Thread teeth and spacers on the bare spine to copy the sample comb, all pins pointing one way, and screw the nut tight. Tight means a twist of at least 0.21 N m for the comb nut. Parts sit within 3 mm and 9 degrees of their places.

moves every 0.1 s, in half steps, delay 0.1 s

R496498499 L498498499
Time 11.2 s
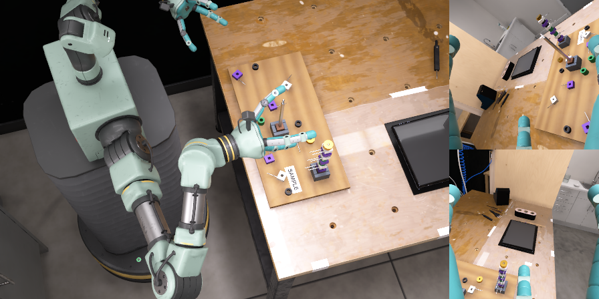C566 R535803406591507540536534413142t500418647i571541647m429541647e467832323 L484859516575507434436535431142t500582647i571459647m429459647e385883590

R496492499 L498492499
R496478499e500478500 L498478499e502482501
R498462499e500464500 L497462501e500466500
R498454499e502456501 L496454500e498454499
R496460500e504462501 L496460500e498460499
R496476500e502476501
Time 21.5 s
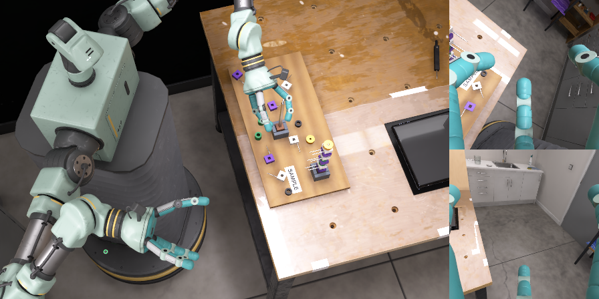C566 R480796336598507479478534409142t500418647i571541647m429541647e376825308 L526853433529555422480424439061t500562647i539478646m493496647e498817549

L493516523518496513500
L494514521515496512500
L494510517512496509500
L494506515508496507500e496484499
Le497486497
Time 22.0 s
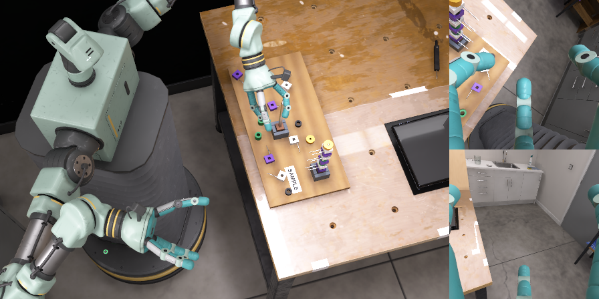C566 R480796336598507479478534409142t500418647i571541647m429541647e376825308 L525857437526565429488429430061t500562647i539478646m493496647e497813548

L497500507
L498498506502500501500
hold
hold
L497498501
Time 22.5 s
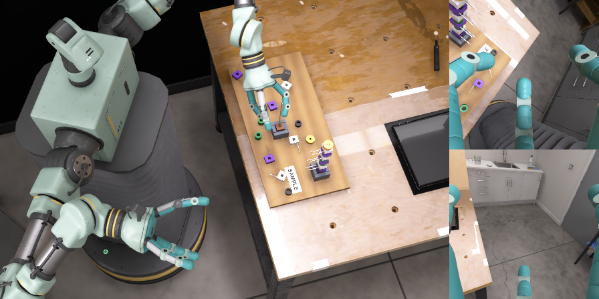C566 R480796336598507479478534409142t500418647i571541647m429541647e376825308 L524857438526567430490430429061t500562647i539478646m493496647e496811548

hold
L497500501
L497516501
L497540503502500501500
L497574503
L499598502504500501500
L497620501504500501500
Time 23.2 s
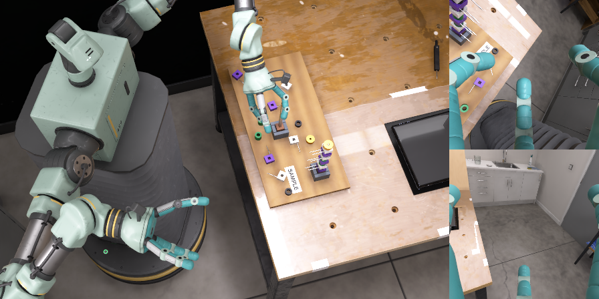C566 R480796336598507479478534409142t500418647i571541647m429541647e376825308 L524862438525568431490431428061t500562647i539478646m493496647e498813547

L497632501506502502500
L495638502506502502500
L495640502506502502500
L496640500506500502500
L497640501506500502500
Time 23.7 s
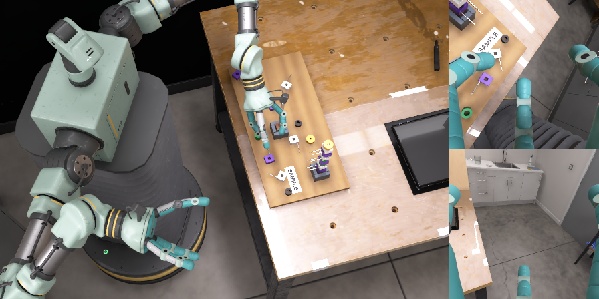C566 R480796336598507479478534409142t500418647i571541647m429541647e376825308 L524888438524571433490433426061t500562647i539478646m493496647e502829545

L497638501506500502500
L497632503
L497614503504500500500
L497592503504500500500
L497560503
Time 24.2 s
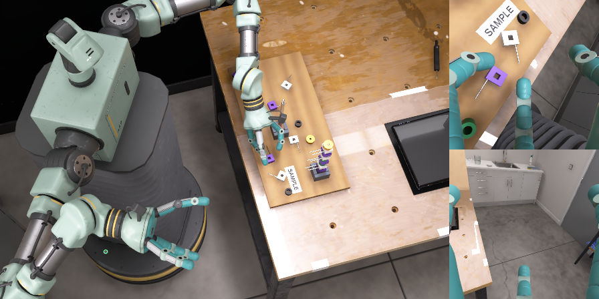C566 R480796336598507479478534409142t500418647i571541647m429541647e376825308 L524914438522573436491436424061t500562647i539478646m493496647e504847541

hold
hold
hold
hold
L497508501
L497518501
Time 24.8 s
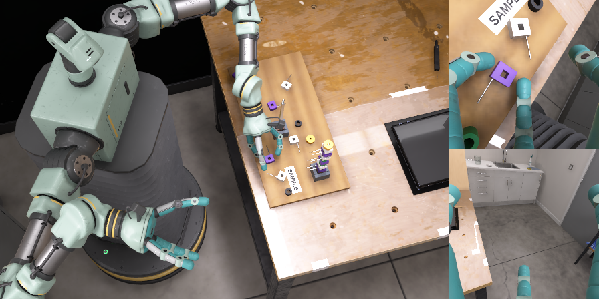C566 R480796336598507479478534409142t500418647i571541647m429541647e376825308 L524922438523574437491437423061t500562647i539478646m493496647e504852540

L497524501
L497524501
L497520503
L499514502
hold
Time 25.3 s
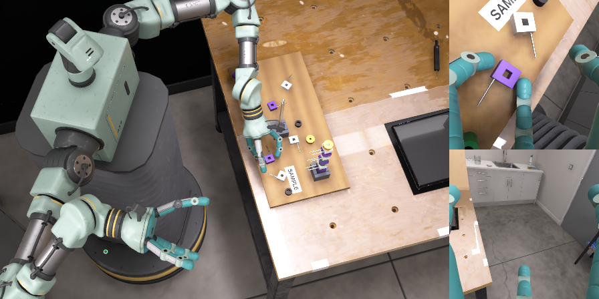C566 R480796336598507479478535409142t500418647i571541647m429541647e376825308 L524926438522574437491437423061t500562647i539478646m493496647e504855539

hold
hold
hold
Li487507500
Li487506500
Li487507500
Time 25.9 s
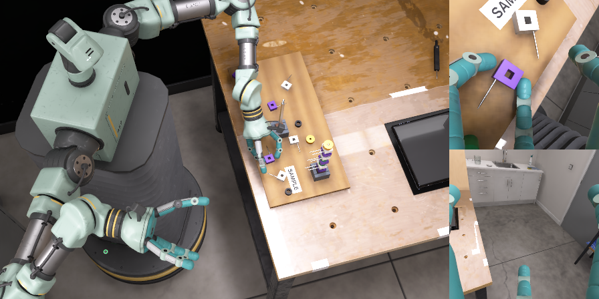C566 R480796336598507479478534409142t500418647i571541647m429541647e376825308 L524928438523574437491437423060t500562647i538479646m493496647e504856539

hold
Li493504499m502500499
Lm504500499
Li494503497m507499498
Li495502497m509498497
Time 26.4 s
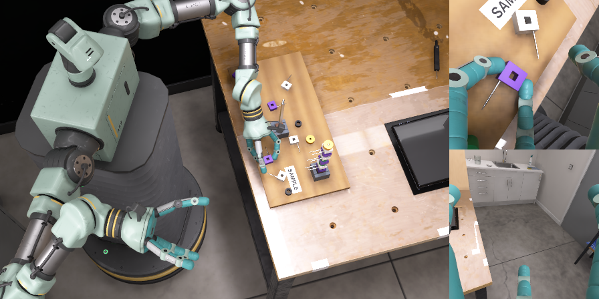C566 R480796336598507479478534409142t500418647i571541647m429541647e376825308 L524928438523574437491437423054t500562647i529484647m490497647e504856539

Li495501496m511497496
hold
hold
hold
L497490503
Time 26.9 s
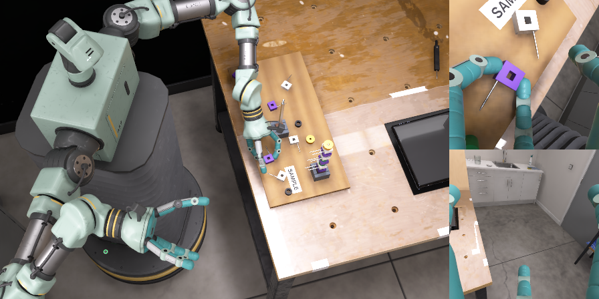C566 R480796336598507479478534409142t500418647i571541647m429541647e376825308 L524928438523574437491437423054t500562647i531482645m494495647e504856539

L497482503
L497462507505488504500
L495442513509472510500
L495412519513452516500
L495390524517436517500
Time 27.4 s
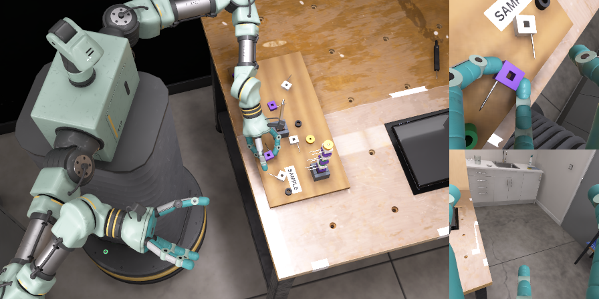C566 R480796336598507479478534409142t500418647i571541647m429541647e376825308 L524922439525577441499439421055t500562647i531482645m494495647e504853539

L498372529517422517500
L502362535517412513500
L507358539514406508500
L514358542512404502500
L522360544508404496500
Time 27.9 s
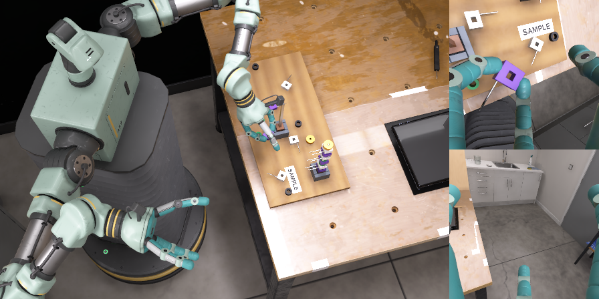C566 R480796336598507479478534409142t500418647i571541647m429541647e376825308 L525898445542585467547449428055t500562647i531482645m494495647e508834534

L529366547504404491500
L540384552500408483500
L550408555498412478500
L553440552496424477500
L551464545495440479500
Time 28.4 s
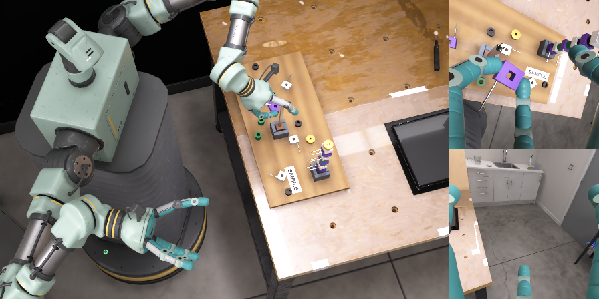C566 R479796336598507479478535409142t500418647i571541647m429541647e376825308 L532875455559581500576444467055t500562647i531482645m494495647e506807523

L536484530497460486500
L522492517
hold
hold
hold
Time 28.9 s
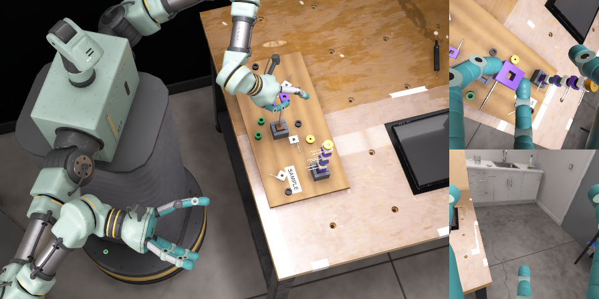C566 R480796336598507479478534409142t500418647i571541647m429541647e375825308 L539873460564576512577438485055t500562647i531482645m494495647e505801518

hold
L497502503499502497500
L497508503500502496500
L497518503
L497522503
L497526503
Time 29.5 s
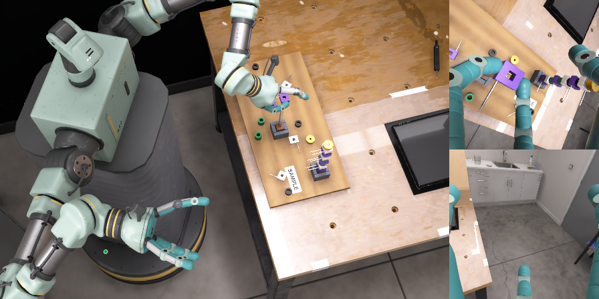C566 R480796336598507479478535409142t500418647i571541647m429541647e375825308 L539874460565575512576436484055t500562647i531482645m494495647e505802518

L497526503
L497526501
L497528503
L499540504
L499556504
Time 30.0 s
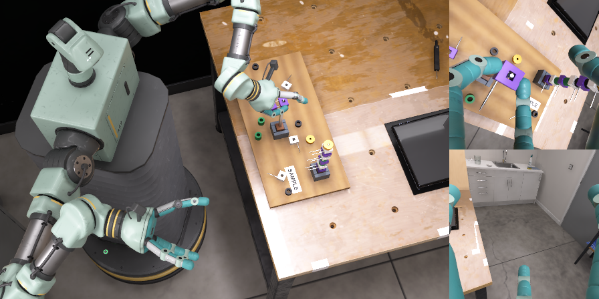C566 R480796336598507479478535409142t500418647i571541647m429541647e375825308 L538880460565575512575436484055t500562647i531482645m494495647e507806517

L499578504
L499598502
L499614502
L497622503
L497614503
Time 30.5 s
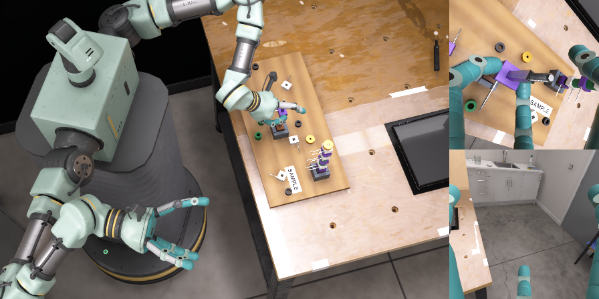C566 R480796336598507479478535409142t500418647i571541647m429541647e375825308 L539897460565575512576436484055t500562647i531482645m494495647e511817514

L497600503
L497576503
L497556503
L497536501
L497524501
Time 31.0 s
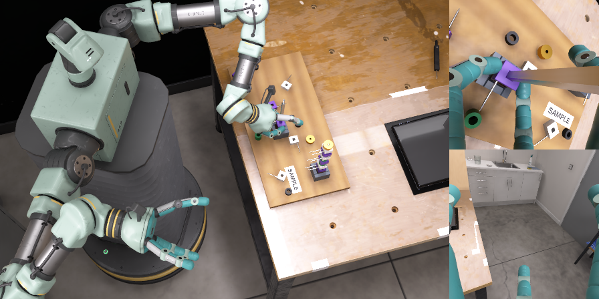C566 R480796336598507479478534409142t500418647i571541647m429541647e375825308 L538915460565575512576436485055t500562647i531482645m494495647e513832511

L497514501
hold
hold
hold
Li508495500m499501500
Li513493499m498502500
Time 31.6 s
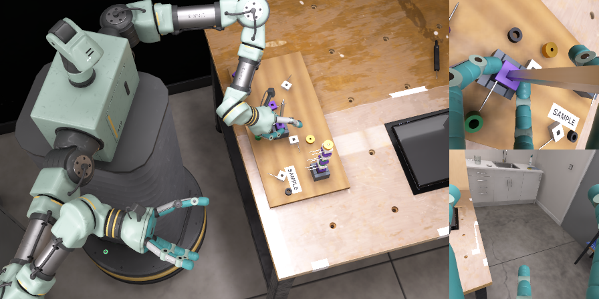C566 R480796336598507479478535409142t500418647i571541647m429541647e375825308 L538917460565575512575436484054t500562647i531482645m494495646e513835510

Li513492499m497503500
Li508496500m498501501
Li499501501m500499500
Li495503502
Li494503502
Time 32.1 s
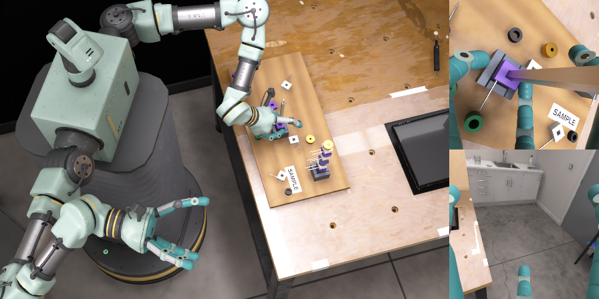C566 R480796336598507479478535409142t500418647i571541647m429541647e375825308 L538917460565575512576436484064t500562647i543476645m492497647e513835510

Li496502501
hold
hold
L498490499
L493482497502500501500
L472474496510506502500
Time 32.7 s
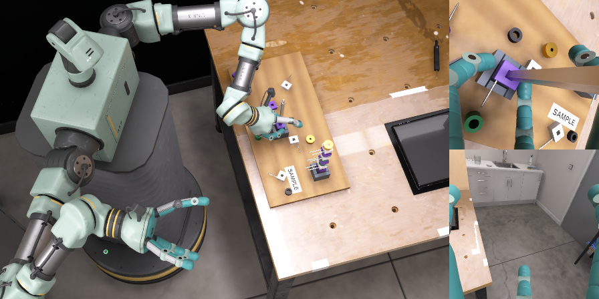C566 R480796336598507479478534409142t500418647i571541647m429541647e375825308 L538917460565575512575436484060t500562647i538478647m493496646e513834510

L444474500520510503500
L410480513534516506500
L389486533542514507500
L396498568538502508500e499488451
L418508599528486506500e501512496
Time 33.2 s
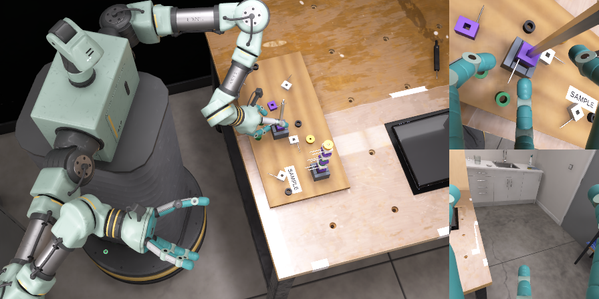C566 R480796336598507479478535409142t500418647i571541647m429541647e376825308 L525913462564574520576443468060t500562647i538478647m493496646e513828502

L453520625511468504500e503544567
L482524639500454500500e499554611
L502526644491444495500e491560638
L512524645488440491500e478556650
L516522645486438486500e467550650
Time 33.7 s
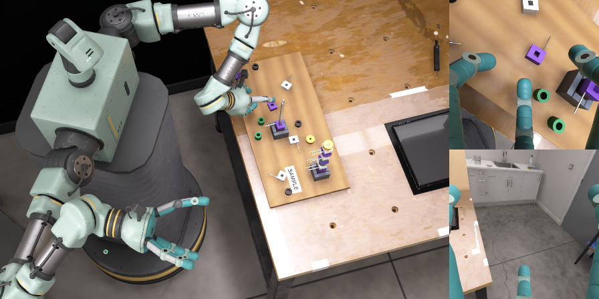C566 R480796336598507479478534409142t500418647i571541647m429541647e375824308 L518917486556574538582445485060t500562647i538478647m493496646e513834512

L519520644487438484500e459536643
L519518642487438482500e452528634
L520516636488440481500e445534624
L518512618492448482500e448532604
L515510596493460485500e456524577
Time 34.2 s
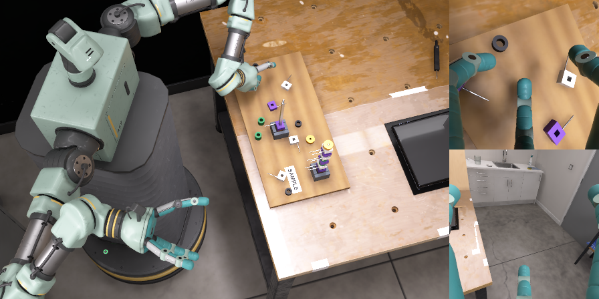C566 R480795336598507479478535409142t500418647i571541647m429541647e376825308 L521921514545572553574437523060t500562647i538478647m493496646e505842540

L508506563495474490500
hold
hold
L499498504
hold
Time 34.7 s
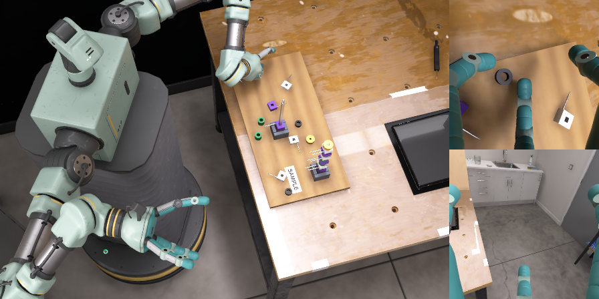C566 R480796336598507479478534409142t500418647i571541647m429541647e375825308 L523923524541571557566434535060t500562647i538478647m493496646e499844551

hold
L497508501
L496518499
L496524499
L498524499
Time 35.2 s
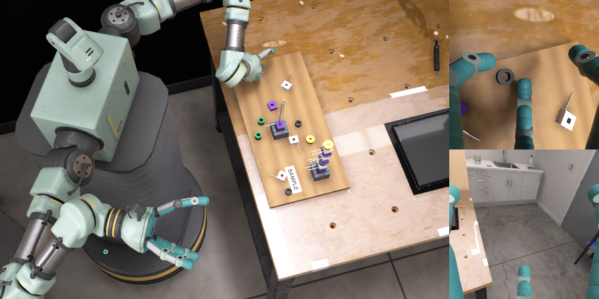C566 R480796336598507479478534409142t500418647i571541647m429541647e375825308 L523924524540571557566434536060t500562647i538478647m493496646e499845550

L497520501
L497514501
hold
hold
Li499500500
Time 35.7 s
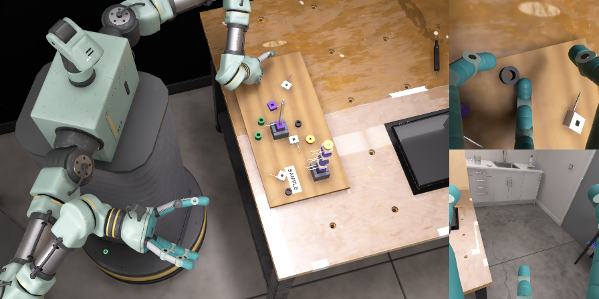C566 R480796336598507479478534409142t500418647i571541647m429541647e375825308 L522928524541571557566434535060t500562647i538479646m493496646e500848549

L499500502i498499500
Li498498501
Li497497501
Li490503501
Li487504501
Li486503500
Li485503499
Li483504497
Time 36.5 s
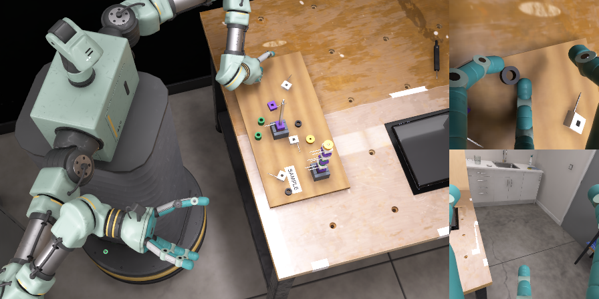C566 R480796336598507479478534409142t500418647i571541647m429541647e375825308 L522928524540571557566434535053t500562647i529484648m493496646e500848549

Li482504495
Li484504494m502500500
Li489504495m505498500
Li496503496m509496498
Li502503498m514494497
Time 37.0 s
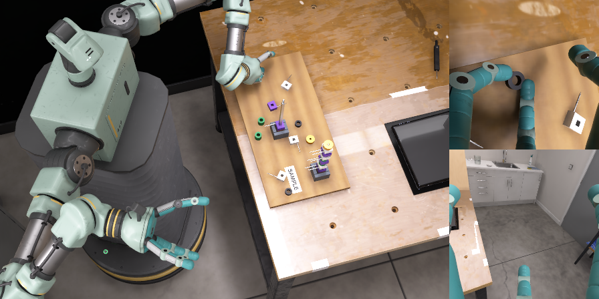C566 R480796336598507479478534409142t500418647i571541647m429541647e375825308 L523928524541571557566434535048t500562647i518486645m488498648e500848549

Li508503499m517493494
Li510502501m517494493
Li507502502m514495493
hold
hold
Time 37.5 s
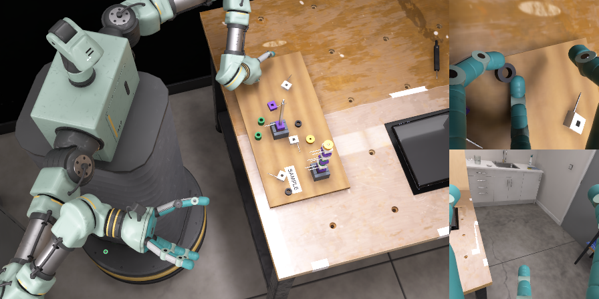C566 R480796336598507479478534409142t500418647i571541647m429541647e375825308 L523928524541571557566434535057t500562647i535487647m502491644e500848549

L497490501
L498482499
L501470485500504500500
L503456469497510501500
L507438447496516500500
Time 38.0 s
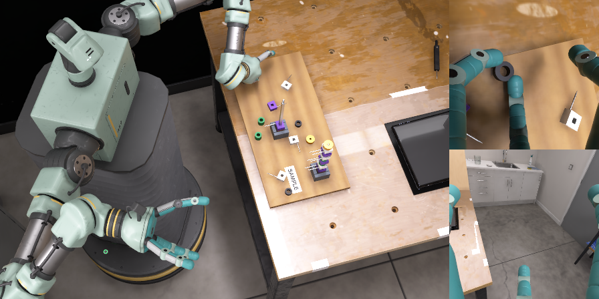C566 R480796336598507479478534409142t500418647i571541647m429541647e375825308 L523925523541572557567434535058t500562647i537487648m504490642e500847549

L507422430493522502500
L510408416491526501500
L509400409491528501500
L509396407492530499500
L510394405493532497500
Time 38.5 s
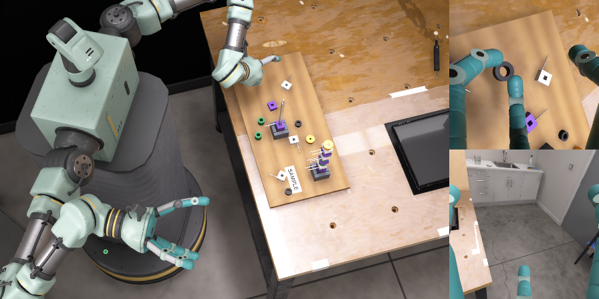C566 R480796336598507479478534409142t500418647i571541647m429541647e375825308 L525912510548574547571436528058t500562647i537487648m504490642e503837544

L508394405493532497500
L508392405493532497500
L508394405493532495500e508438456
L511396404494532493500e507444458
L514402401496532494500e508454450
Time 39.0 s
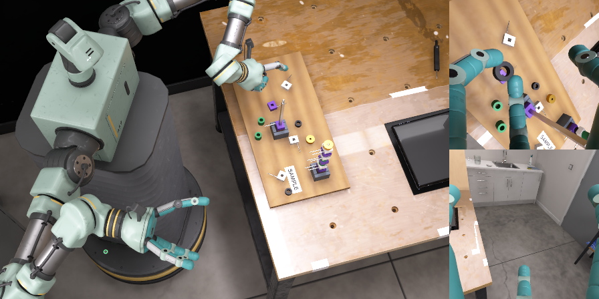C566 R480796336598507479478534409142t500418647i571541647m429541647e375825308 L527890488558575531575436515058t500562647i537487648m504490642e506823536

L521408399496532492500
L531424394498532493500
L541444398501532492500
L545464410501530492500
L541482430501524492500
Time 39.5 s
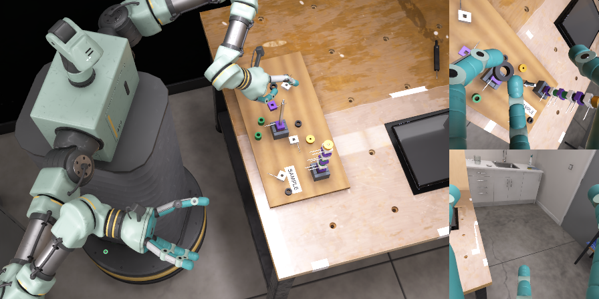C566 R480796336598507479478535409142t500418647i571541647m429541647e376825308 L534874467567572517574432499058t500562647i537487648m504490642e508816526

L530492456500516496500
hold
hold
hold
hold
